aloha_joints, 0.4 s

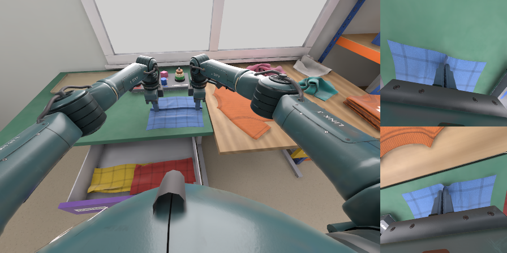R joints 80 3 -87 33 -97 83 -58, 623 -95 793, 0 0 -100, -100 4 0, 2. L joints 77 0 -75 26 -109 85 113, 631 100 793, 0 1 -100, 100 -5 0, 2. Torso joints 320. Base. Head -6 49. Camera 107 -8 1245, 66 -7 -75, -10 -100 0
[1.351, 0.001, -1.305, 0.460, -1.910, 1.490, 1.964, 0.02, 1.394, 0.059, -1.520, 0.579, -1.697, 1.446, -1.008, 0.02, 0.320, 0.000, 0.000, 0.000, -0.100, 0.849]

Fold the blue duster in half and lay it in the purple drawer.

[1.369, 0.027, -1.302, 0.519, -1.902, 1.531, 1.994, 0.03, 1.417, 0.080, -1.514, 0.620, -1.686, 1.479, -0.989, 0.03, 0.320, 0.000, 0.000, 0.000, -0.099, 0.849]
